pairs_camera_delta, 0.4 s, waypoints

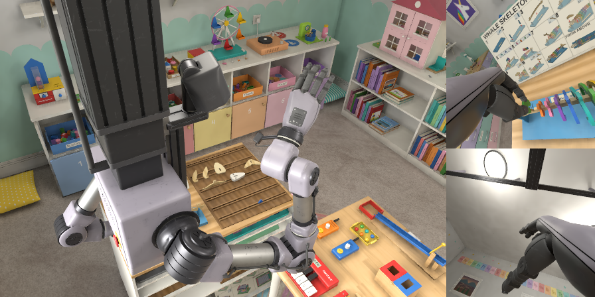R 223 -157 948, 51 -57 65, 1 -75 -67, 96, tips 15 -12 123, 26 105 124, 5 106 125, -16 106 122, -40 102 103. L -340 292 1594, -4 76 65, 70 49 -53, 0, tips 15 -35 124, 21 -56 126, 5 -45 63, -12 -43 56, -28 -40 51. Base. Camera 1388, 2 -77 -64

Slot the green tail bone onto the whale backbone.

R: thumb thumb_x=+0 thumb_y=+0 thumb_z=+0 index index_x=+0 index_y=+0 index_z=+0 ring ring_x=+0 ring_y=+0 ring_z=+0 | L: position x=+0 y=+12 z=+10 rotation rx=-0.2 ry=-0.2 rz=+0.0 grip=-1 thumb thumb_x=+3 thumb_y=-13 thumb_z=-4 index index_x=-1 index_y=+13 index_z=-5 ring ring_x=+0 ring_y=+1 ring_z=+0 little little_x=+0 little_y=+1 little_z=+0 | base forward=+1 left=+0 turn_left=+0.0
